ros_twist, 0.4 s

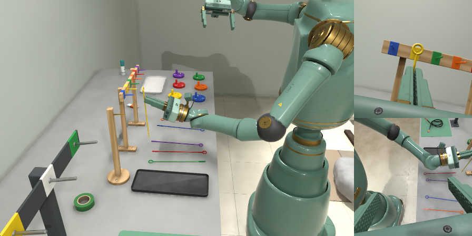R 435 -39 1231, -22 75 -62, 93 36 12, 110. L 641 295 1019, 92 16 36, 17 -99 0, 2. Camera 286 1226 1508, 22 -84 -50, -97 -25 0

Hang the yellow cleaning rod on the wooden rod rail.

right_twist: {linear: {x: 0.000, y: 0.000, z: 0.000}, angular: {x: 0.00, y: 0.00, z: 0.00}}
right_gripper: {position: 0.110}
left_twist: {linear: {x: 0.014, y: -0.004, z: 0.000}, angular: {x: 0.00, y: 0.00, z: 0.00}}
left_gripper: {position: 0.000}
